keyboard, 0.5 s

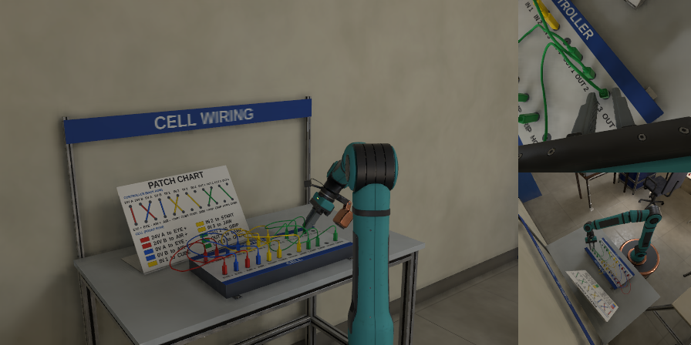R 165 620 1697, -55 83 -9, -16 0 99, 23. Camera 694, 0 24 97, 100 2 0

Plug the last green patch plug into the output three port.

> d10 r25 w3
